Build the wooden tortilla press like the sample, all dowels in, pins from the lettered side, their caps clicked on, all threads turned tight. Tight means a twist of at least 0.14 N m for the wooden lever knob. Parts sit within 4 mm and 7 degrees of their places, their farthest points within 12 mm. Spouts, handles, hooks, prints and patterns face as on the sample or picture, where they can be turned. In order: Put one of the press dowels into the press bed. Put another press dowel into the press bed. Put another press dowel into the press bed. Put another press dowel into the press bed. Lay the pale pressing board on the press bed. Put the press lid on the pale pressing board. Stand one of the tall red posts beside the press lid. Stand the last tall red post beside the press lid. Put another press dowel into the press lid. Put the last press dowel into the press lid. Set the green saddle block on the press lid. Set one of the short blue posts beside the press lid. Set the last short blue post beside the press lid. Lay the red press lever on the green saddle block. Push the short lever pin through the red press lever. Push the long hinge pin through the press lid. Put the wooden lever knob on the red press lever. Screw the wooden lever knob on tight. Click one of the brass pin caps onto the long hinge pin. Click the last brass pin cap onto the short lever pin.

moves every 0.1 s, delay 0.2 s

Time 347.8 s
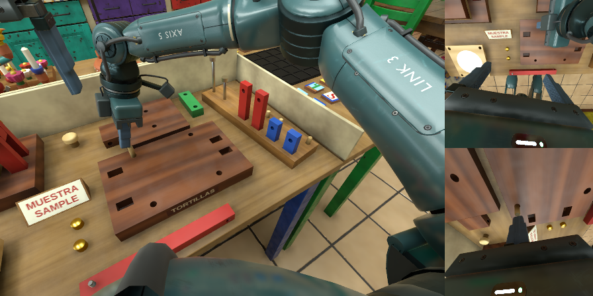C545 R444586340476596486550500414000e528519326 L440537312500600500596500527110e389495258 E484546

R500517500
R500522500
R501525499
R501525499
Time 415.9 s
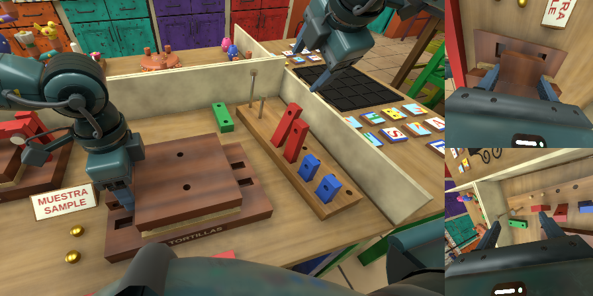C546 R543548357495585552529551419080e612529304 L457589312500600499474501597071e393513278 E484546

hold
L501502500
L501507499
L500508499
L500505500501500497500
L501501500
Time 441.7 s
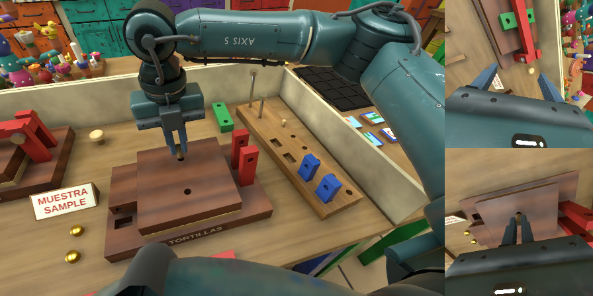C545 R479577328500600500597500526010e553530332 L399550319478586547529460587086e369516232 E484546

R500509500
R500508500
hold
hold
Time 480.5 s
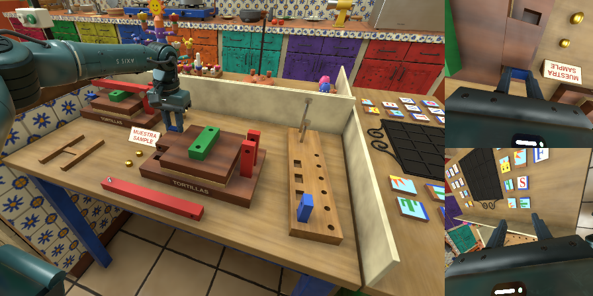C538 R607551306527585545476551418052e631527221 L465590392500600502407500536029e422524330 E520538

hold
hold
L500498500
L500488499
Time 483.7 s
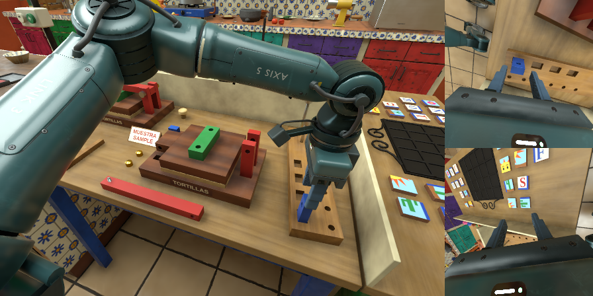C538 R607551306527585545476551418052e631527221 L543584322500600500524500597048e469514327 E520538

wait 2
L499510499
L499518499
L499516499
L500509500500500499460
L500505500500500499460
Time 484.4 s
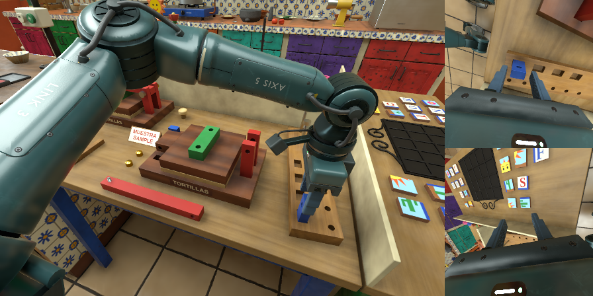C538 R607551306527585545476551418052e631527221 L543589321500600500524500597048e469517328 E520538

L499502500500500500460
L500500500500500500466
hold
L500500500
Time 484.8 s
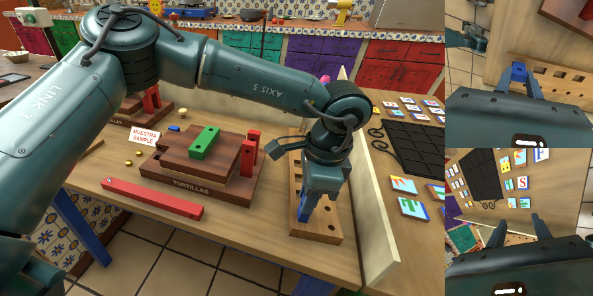C538 R607551306527585545476551418052e631527221 L543590321501600500524500597029e469517329 E520538

L500498500
L500490500
L499480500
L492475504500497500500
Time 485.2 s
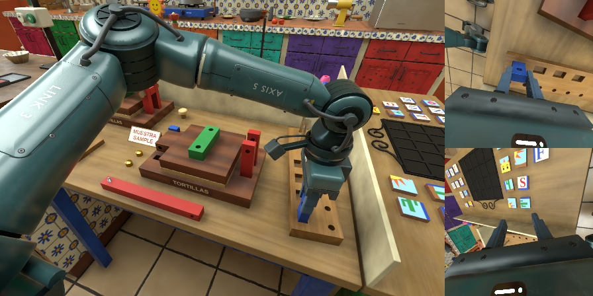C538 R607551306527585545476551418052e631527221 L543589321501600500524500597029e469516328 E520538

L482473509500492500500
L468475516500485501500
L456477522500479501500e456484499
R500500500 L450478525499477500500e451485497
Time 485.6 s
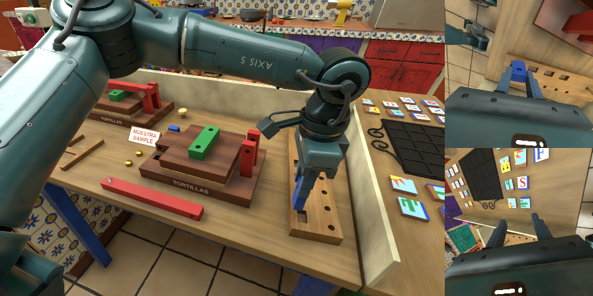C538 R607551306527585545476551418052e630527221 L535577326501600500511499599029e460511328 E520538

L449477525500476500500
L449478526500476501500
L449479526500476501500
L449481526500476501500
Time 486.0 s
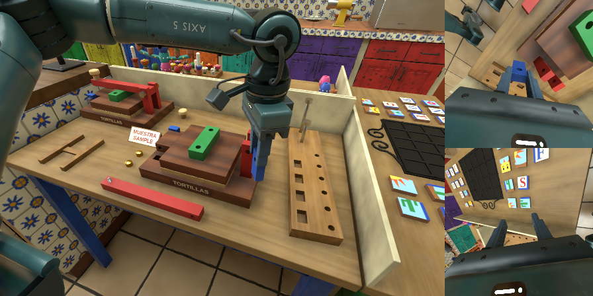C538 R607551306527585545476551418052e631528221 L513568337501600500475500597029e438506326 E520538

L448484526500476501500
L447490527500475500500e462502486
L446495527500474500500
L446500527500474501500
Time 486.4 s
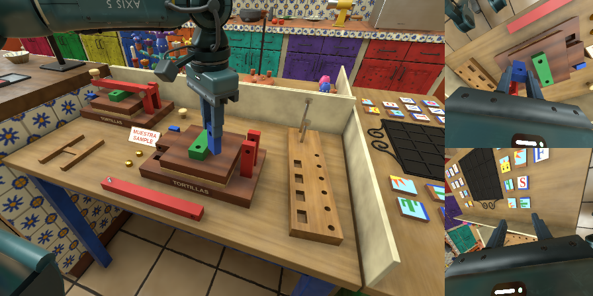C538 R607551306527585545476551418052e631528221 L490561349501600500441500581029e419506321 E520538

L446504527500475501500
L450512526500477500500
L456521523500479500500e480513492
L466530518500484501500
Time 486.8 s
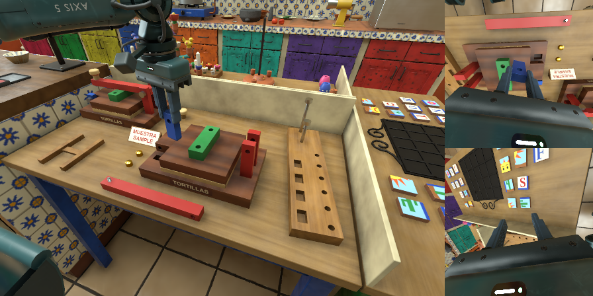C538 R607551306527585545476551418052e631528221 L467563361501600500415501553029e406512317 E520538

L478534512500489501500
L489535507
L497532503
L500521501501500500500e498511503
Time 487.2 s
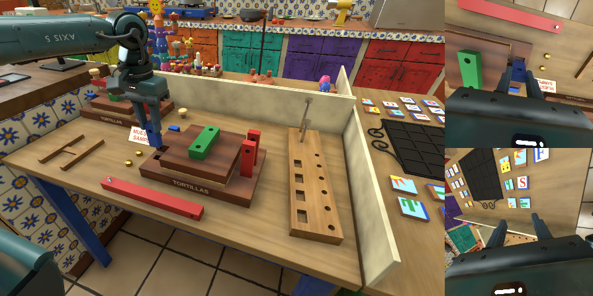C538 R607551306527585545476551418052e631527221 L456577367500600500407500536029e401518316 E520538

L501510501e498509502
L501504501e499505501
L500501500
hold
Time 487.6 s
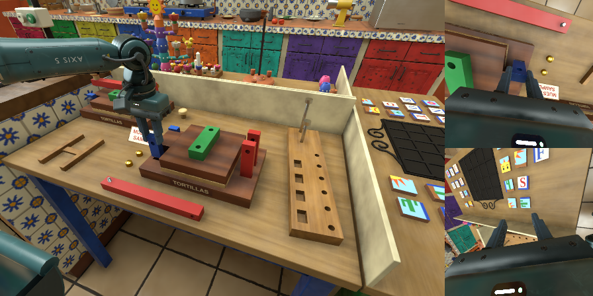C538 R607551306527585545476551418052e631527221 L456583368500600501407500536029e400522317 E520538

hold
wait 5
L501502502
L501505504
L501508503
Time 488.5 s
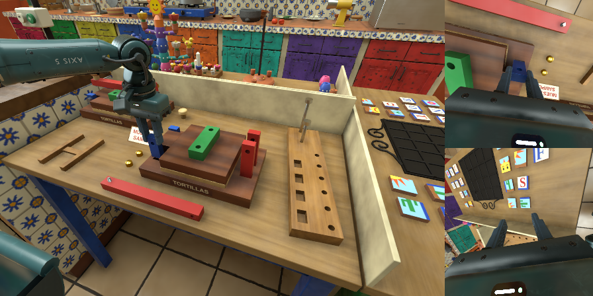C538 R607551306527585545476551418052e631527221 L456583368500600501407500536029e400522317 E520538

L500510501
L500508500
L500507501
L500507501
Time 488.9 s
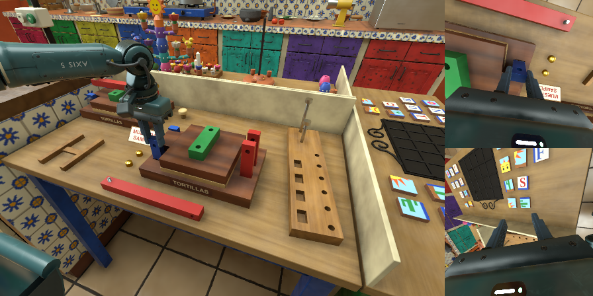C538 R607551306527585545476551418052e631527221 L456586369500600500407500536029e401523318 E520538

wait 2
L500513500
L500518500
L499523499
L499524500
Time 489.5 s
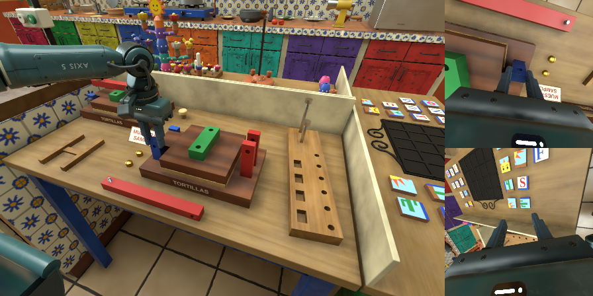C538 R607551306527585545476552418052e630528222 L456587369500600501407499536029e401523319 E520538

L499522500
L500519500
hold
hold
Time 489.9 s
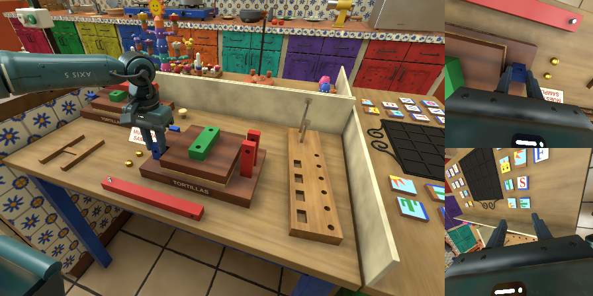C538 R607551306527585545476552418052e630528222 L456591369500600501407500537029e401525319 E520538

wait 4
L500511501
L500505501
L500503501
L500501501499500500513
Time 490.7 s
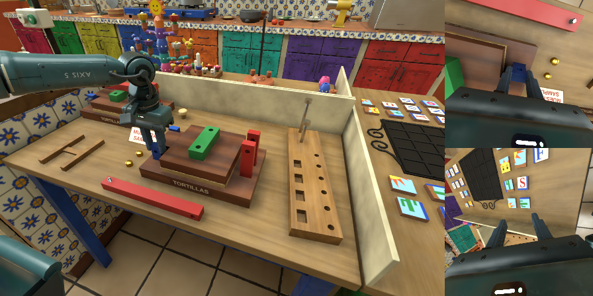C538 R607551306527585545476551418052e631528221 L456591369500600501407500537029e401525318 E520538

L500500501
hold
hold
L500498500
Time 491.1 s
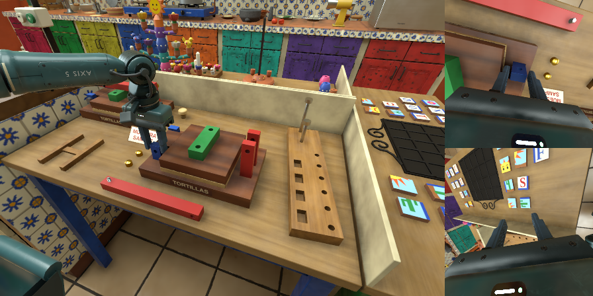C538 R607551306527585545476551418052e631527221 L456591369500600500407500536042e401525318 E520538

L500490500
L501481499500502500504
L502478493500509500500
L504480487500517500500
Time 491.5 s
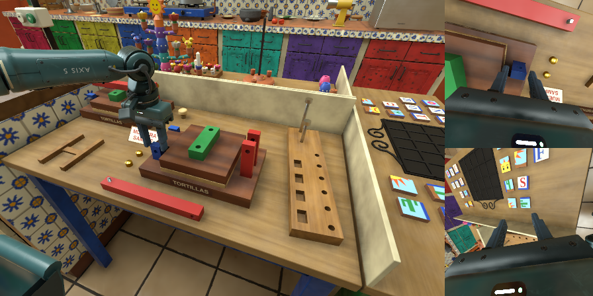C538 R607551306527585545476551418052e631527221 L456588369500600500407500537042e401524318 E520538

L507485481500526500500e495494494
L510491476500532500500e494497494
L510496474500535500500e493500494
L509499474500535500500e494501495
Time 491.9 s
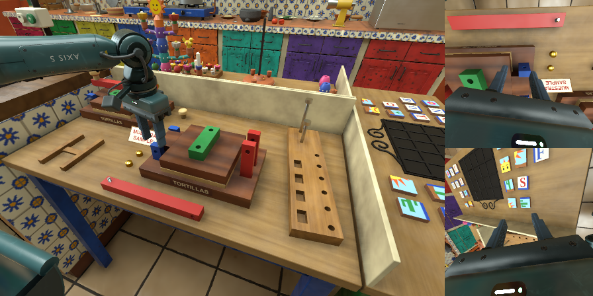C538 R607551306527585545476551418052e630528221 L459579361500600500427500569046e399522315 E520538

L510501473499535500500e495501496
L510504473499536500500e496502497
L510505474500536500500
L510505474500535500500
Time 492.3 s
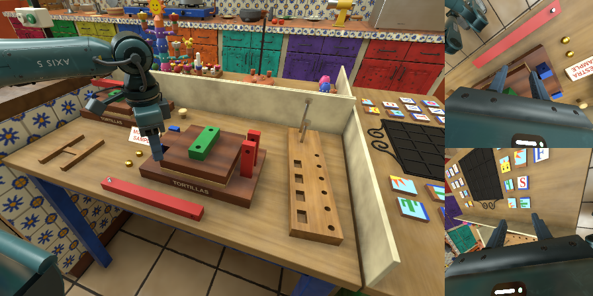C538 R607551306527585545476551418052e631528221 L463580348500600500474500597046e396522314 E520538

L510508475499534500500
L509512477499531500500
L506521484500522500500
L503529491500513500500e501506503
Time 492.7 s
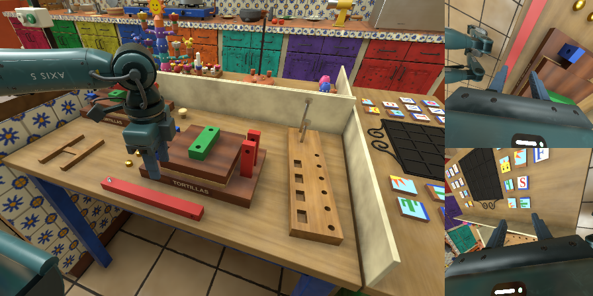C538 R607551306527585545476551418052e631527221 L467583337500600500525500597046e396524314 E520538

L502533496500506500500e502507504
L501531499e501508504
L500521500
L500511500
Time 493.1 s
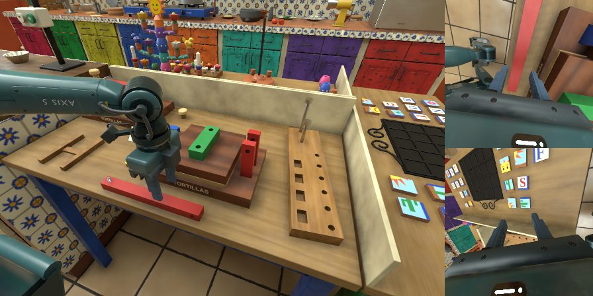C538 R607551306527585545476551418052e631527221 L468596335500600500537500593046e397527316 E520538

hold
hold
hold
hold
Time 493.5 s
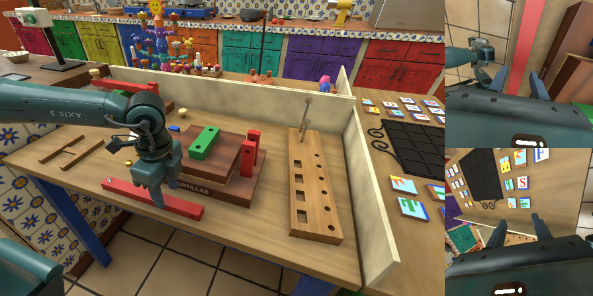C538 R607551306527585545476551418052e631527221 L468599335500600500537500593046e397528316 E520538

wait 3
L499510500
L498519499499500500500
L498518499
L499512500500500500460
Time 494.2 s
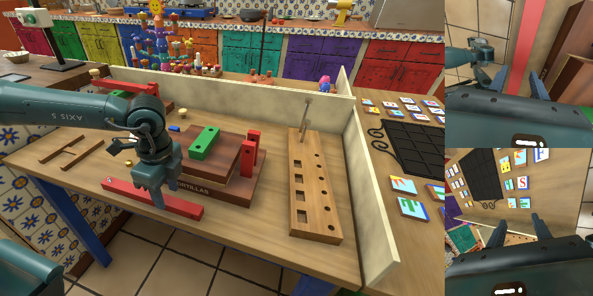C538 R607551306527585545476551418052e631528221 L468603335500600499536501593046e397530316 E520538

L500506499500500500460
L500501500500500500460
L500499500500500500464
hold
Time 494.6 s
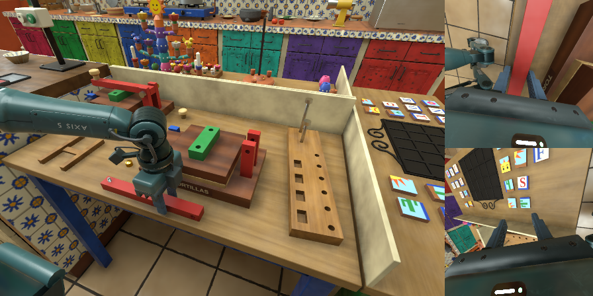C538 R607551306527585545476551418052e631528221 L468607334500600499537501593028e397531317 E520538

hold
L501498500
L500490500
L500479500
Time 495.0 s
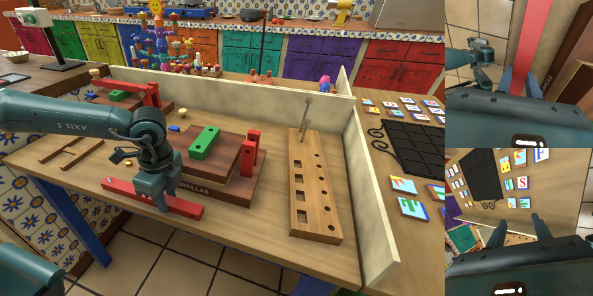C538 R607551306527585545476551418052e631527221 L468606334500600499536501593027e397531317 E520538

L500465500
L501455500e498484494
L503450502e502480496
L508449507e508480501
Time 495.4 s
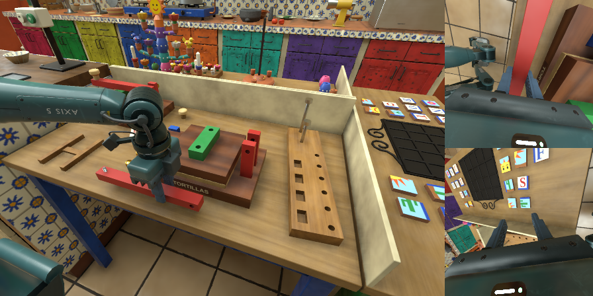C538 R607551306527585545476551418052e631527221 L468592334500600499536501593027e396526315 E520538

L514449513e515478506
L519450517e522476509
L524458520e527477511
L527470523e531481513
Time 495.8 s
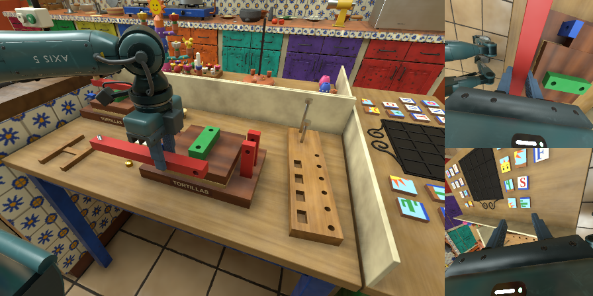C538 R607551306527585545476551418052e631528221 L474570340500600499536501593027e402517316 E520538

L534483531e539486517
L541493537e547491520
L544502539e550497520
L540509536e547502517
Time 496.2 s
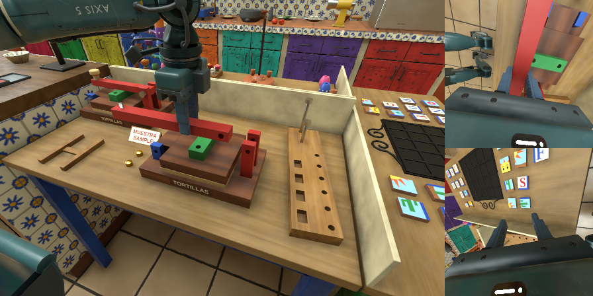C538 R607551306527585545476551418052e631527221 L489561353499600499536501593027e420510324 E520538

L528517526e532507512
L515521515e517509508
L505516507e506507504
L501510502e500504501
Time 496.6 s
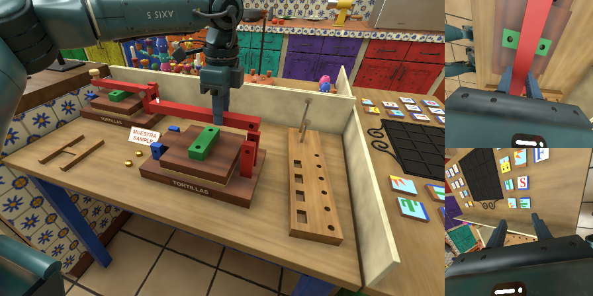C538 R607551306527585545476551418052e630528221 L502567364500600499536501593027e435513329 E520538

hold
hold
hold
L500500500
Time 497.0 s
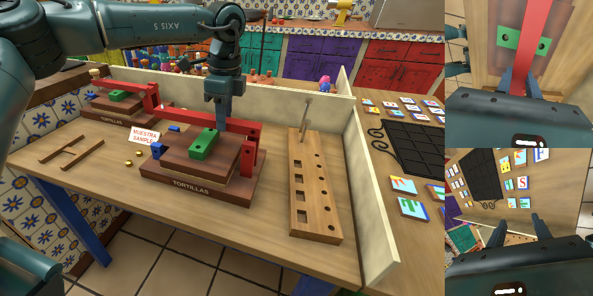C538 R607551306527585545476551418052e631528221 L502570364500600500536500593027e435514330 E520538

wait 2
L498502500
L497504500
L498505500
L499507500
L500510500
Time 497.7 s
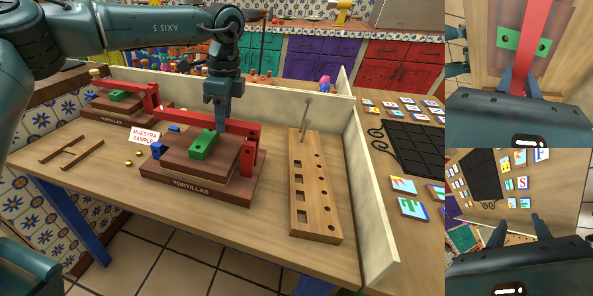C538 R607551306527585545476551418052e631527221 L501571364500600500536500593027e434514330 E520538

L500512500
L500514500
L500515500
L500512500
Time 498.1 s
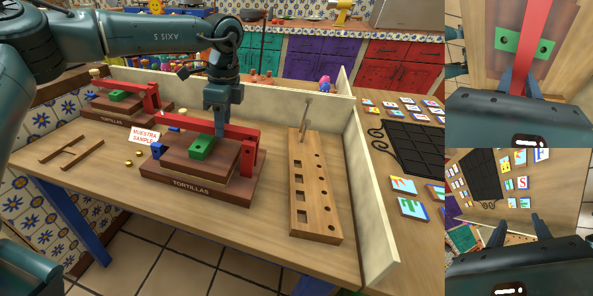C538 R607551306527585545476551418052e631527221 L501576364500600500536501593027e434517331 E520538

L500507500
hold
L500501500
hold
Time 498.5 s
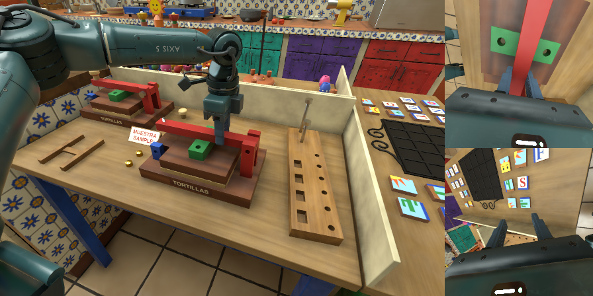C538 R607551306527585545476551418052e631528221 L501580364500600500536500593027e434518331 E520538

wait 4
L500501500500500500513
hold
hold
hold
L500494500
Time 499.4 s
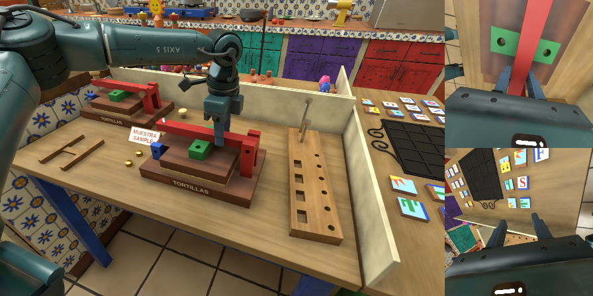C538 R607551306527585545476551418052e631528221 L501580364499600500536500593040e434518331 E520538

L500483500
L505473501502503499500
L513469505506508499500
L524473511512516499500
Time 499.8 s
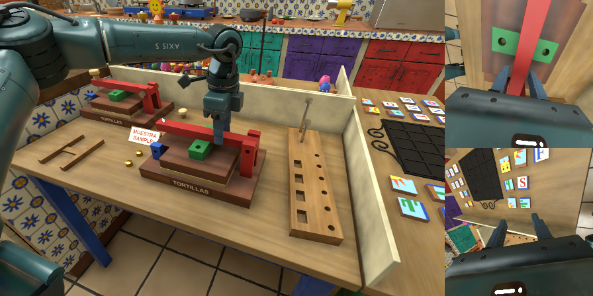C538 R607551306527585545476551418052e631528221 L501575364500600500537500593040e434516330 E520538

L537480517518524499500e523487498
L545488520522529501500e530490499
L548494521524530503500e531494499
L549500522525530505500
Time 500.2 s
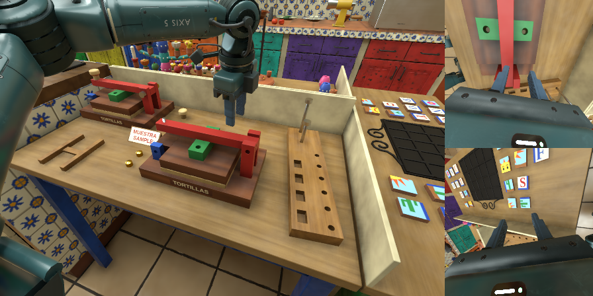C538 R607551306527585545476551418052e631528221 L514565370504598521561481577040e444511329 E520538

L549505522526529508500
L549509521527528511500
L548510521527526513500
L548510521527524514500
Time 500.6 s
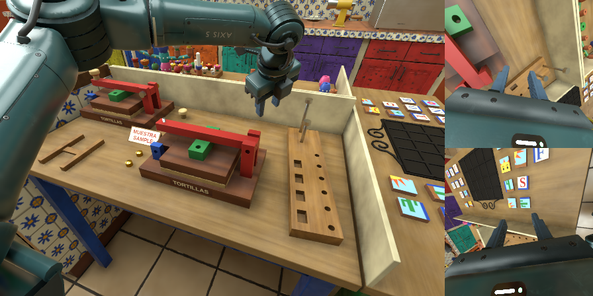C538 R607551306527585545476551418052e631527221 L536565379512585552589468531040e460511329 E520538

L548509520527522516500
L543511517525519516500
L533514514521514514500
L521515509514508509500
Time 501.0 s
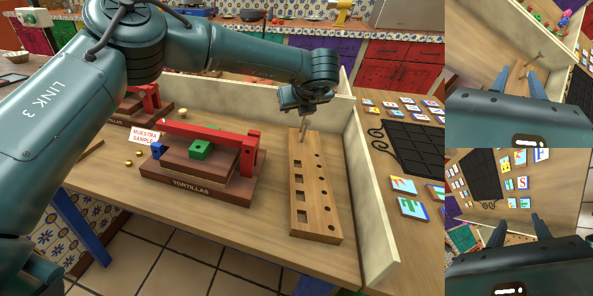C538 R607551306527585545476551418052e630527221 L557569387519562576598486487040e479517325 E520538

L510512504506503504500
L502508501
hold
hold
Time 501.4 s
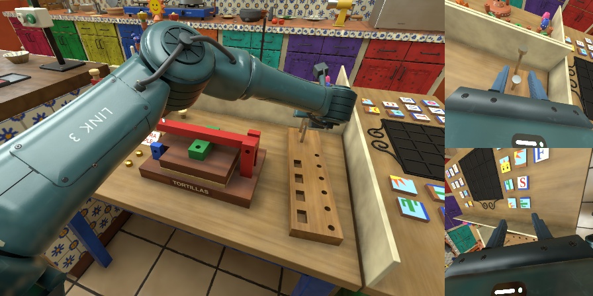C538 R607551306527585545476551418052e630527221 L565575390521550584597501475040e486522323 E520538

hold
hold
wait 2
L500507501
L501514502500501500500e499515505
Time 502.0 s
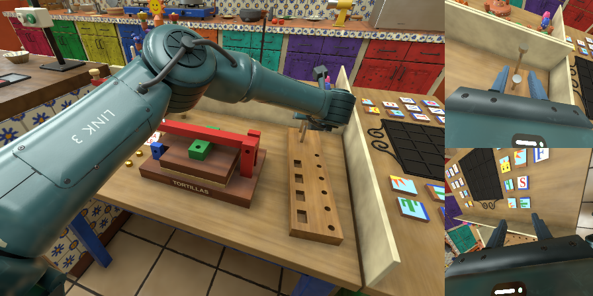C538 R607551306527585545476551418052e631528221 L565575390521550584597500476040e486522323 E520538

L501516501
L500514501
L500509500
L500506500500500500460
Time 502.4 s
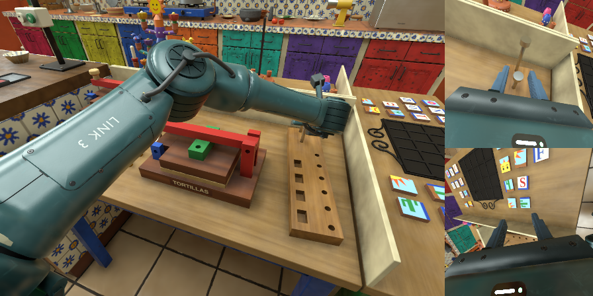C538 R607551306527585545476551418052e631527221 L565581390522550584597500475040e486527324 E520538

hold
L500501500
hold
hold
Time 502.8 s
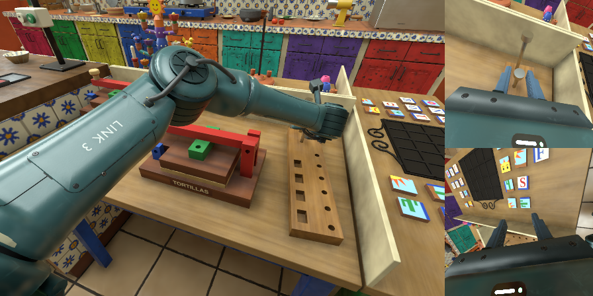C538 R607551306527585545476551418052e631527221 L565583390522550584597500475022e486528324 E520538

hold
L500498500
L500489500
L499478499500499499500
L494475493497496494500
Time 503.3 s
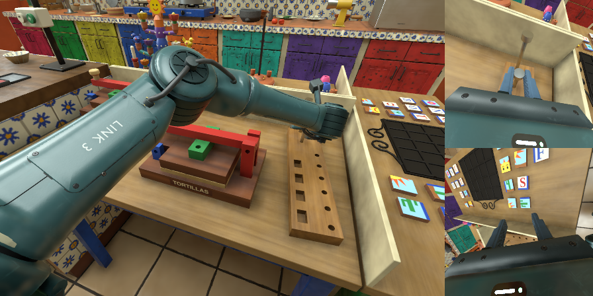C538 R607551306527585545476551418052e631527221 L565582390522550584597500475020e485527324 E520538

L489477487494492487500
L482483480491486479500
L477490474488482473500
L475495472486479471500
